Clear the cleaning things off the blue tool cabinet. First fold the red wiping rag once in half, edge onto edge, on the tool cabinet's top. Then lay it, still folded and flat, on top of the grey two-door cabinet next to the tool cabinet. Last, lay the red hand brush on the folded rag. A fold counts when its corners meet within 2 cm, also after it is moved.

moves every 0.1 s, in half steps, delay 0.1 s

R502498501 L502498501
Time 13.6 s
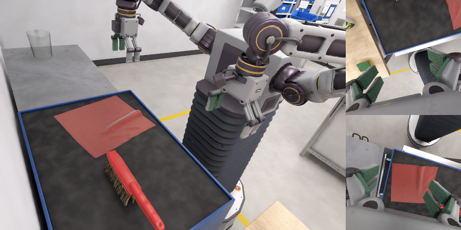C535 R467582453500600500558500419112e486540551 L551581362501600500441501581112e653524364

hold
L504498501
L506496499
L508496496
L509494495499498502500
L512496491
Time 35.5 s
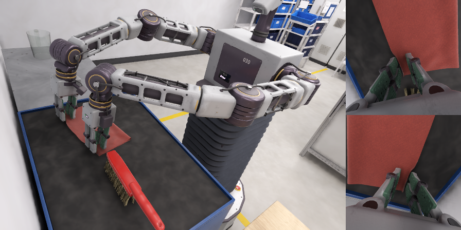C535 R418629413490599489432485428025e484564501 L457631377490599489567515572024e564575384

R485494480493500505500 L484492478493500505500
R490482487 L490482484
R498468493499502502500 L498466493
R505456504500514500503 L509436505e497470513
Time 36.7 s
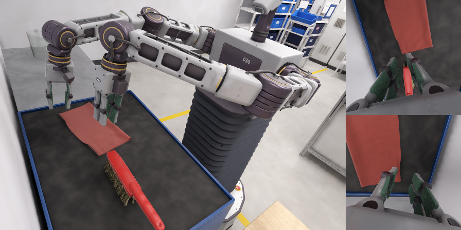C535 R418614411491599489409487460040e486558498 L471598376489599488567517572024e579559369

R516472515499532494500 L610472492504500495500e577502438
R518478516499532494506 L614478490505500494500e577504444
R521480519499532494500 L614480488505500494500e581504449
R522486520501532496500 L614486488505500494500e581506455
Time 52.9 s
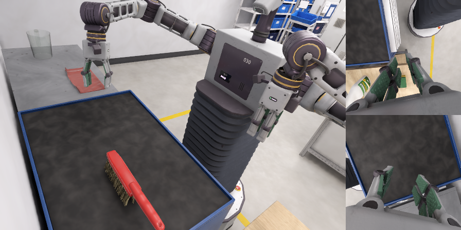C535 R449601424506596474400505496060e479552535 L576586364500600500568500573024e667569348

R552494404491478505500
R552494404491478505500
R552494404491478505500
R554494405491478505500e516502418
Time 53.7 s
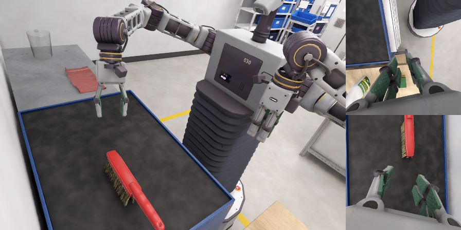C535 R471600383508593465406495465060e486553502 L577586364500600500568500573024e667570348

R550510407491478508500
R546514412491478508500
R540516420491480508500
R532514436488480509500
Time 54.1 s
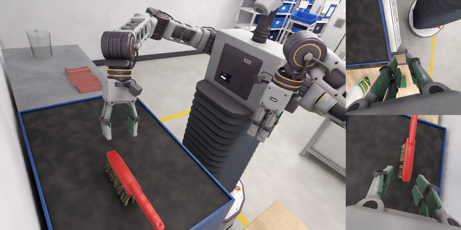C535 R480604364510592461413489451060e494558485 L577586364500600500568500573024e667569348

R524510453488482509500
R513504477492488507500
hold
R499496504
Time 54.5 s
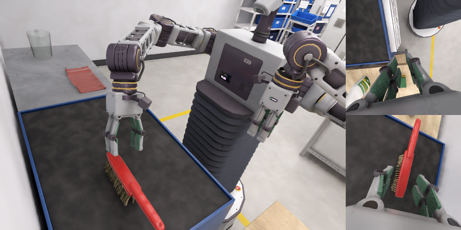C535 R484605356510590458419482444060e497560481 L577586364500600500568500573024e667569348

hold
R502502501
R505520487
R508542471500498500500
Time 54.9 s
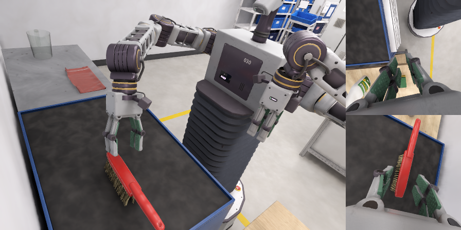C535 R484607355510590457419482444060e497561479 L577586364500600500568500573024e667569348

R510558465
R509558469500498500500
R508546481500498500500
R506532489499498502489
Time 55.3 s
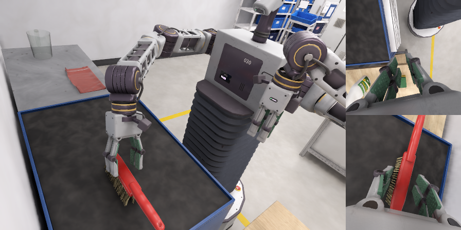C535 R486619348511590458420483443060e504569471 L576586364500600500568500573024e667569348

R506516499497498500500
R506504505
R505494507
hold
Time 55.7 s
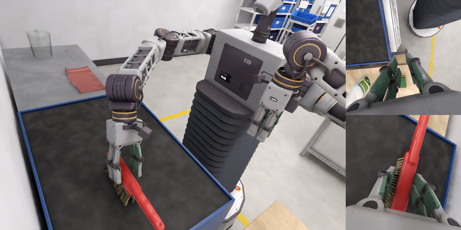C535 R487621347511590458420483442049e504570471 L576586364500600500568500573024e667569348

hold
R501496506500500500460
R501496506500500500460
R501496506500500500460
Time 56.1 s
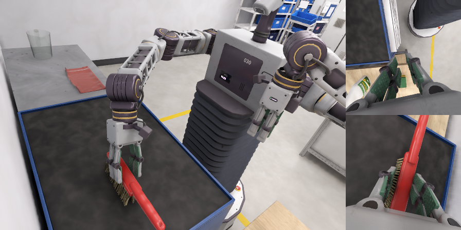C535 R486621348511590458420483442037e504570471 L577586364500600500568500573024e667569348

R503498505500500500490
R503494505500500500490
R502480507500500500490
R503460510
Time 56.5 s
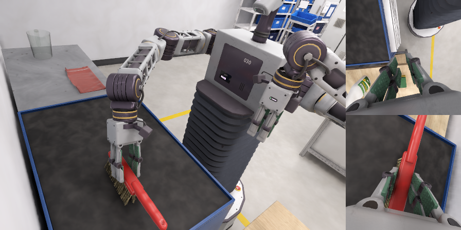C535 R487620348511590458420483442037e504569471 L576586364500600500568500573024e667569348

R506438518
R510428526
R508446522
hold
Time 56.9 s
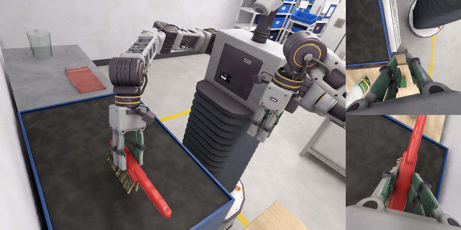C535 R488609351511590458420482442037e501563475 L577586364500600500568500573024e667569348

hold
hold
hold
hold
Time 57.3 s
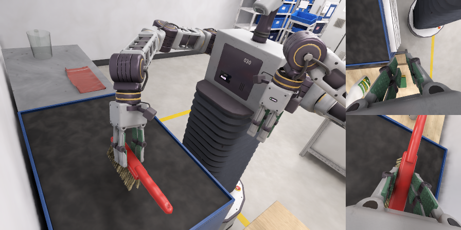C535 R488609351511590458420483442037e501563475 L576586364500600500568500573024e667569348

R499492507
R500494510
hold
R501496506
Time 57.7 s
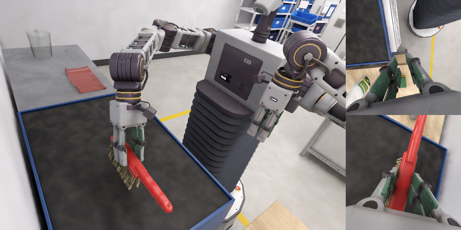C535 R488609351511590458420483442037e501563475 L577586364500600500568500573024e667569348

hold
hold
R486490535
R468484567e454484555
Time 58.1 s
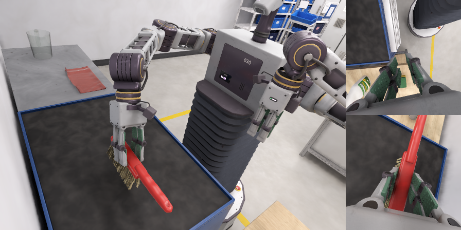C535 R487609353511590458421483442037e499562477 L577586364500600500568500573024e667569348

R453476593500500497500e443482580
R451476601501500496500e449482582
R449480605502500497500e453492583
R449482605e457496584
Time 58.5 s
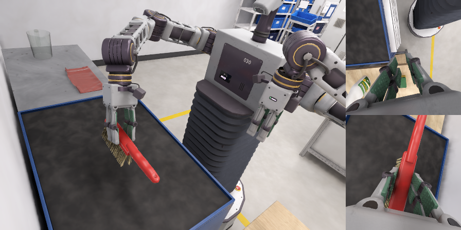C535 R477605372512590458420484442037e487558496 L576586364500600500568500573024e667569348

R450486603502500497500e465500584
R449490605
R447492606502500497500
R447490606
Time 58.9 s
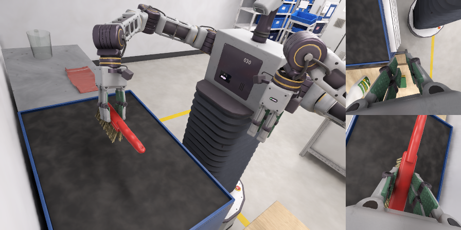C535 R466604393513590459420486442037e480558515 L577586364500600500568500573024e667570348

R447492606502500497500
R449494605
R449496605e493504573
R449496605501500498500
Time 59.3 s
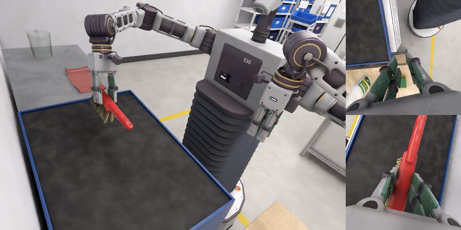C535 R456603414515590460420487442037e477560533 L576586364500600500568500573024e667570348

R447496606502500497500
R447498606
R449498605502500497500
R449498605
